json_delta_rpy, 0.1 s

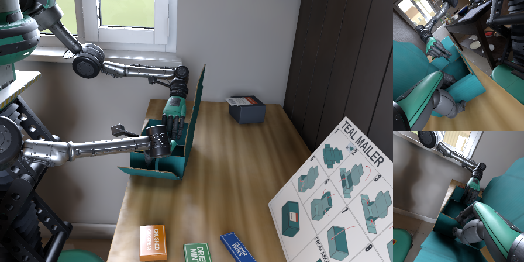R 413 -43 892, -21 32 -92, 19 94 28, 0, tips 16 39 124, 24 52 126, 6 53 126, -10 43 56, -22 42 51. L 451 173 868, -8 -12 -99, 13 98 -13, 28, tips 16 -30 123, 21 -73 125, 4 -72 125, -12 -74 122, -28 -73 109. Base. Camera 504 -940 1419, 4 90 -43, 100 -2 5

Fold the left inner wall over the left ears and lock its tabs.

{"right": {"position": {"x": -0.1, "y": 0.5, "z": -0.1}, "grip": 0.01}, "left": {"grip": 0.14, "thumb": {"thumb_x": -0.1, "thumb_y": -2.0, "thumb_z": -0.6}, "index": {"index_x": 0.0, "index_y": 1.4, "index_z": -0.1}, "middle": {"middle_x": -0.1, "middle_y": 1.3, "middle_z": 0.0}, "ring": {"ring_x": 0.0, "ring_y": 1.1, "ring_z": 0.0}, "little": {"little_x": 0.0, "little_y": 1.7, "little_z": 0.0}}}
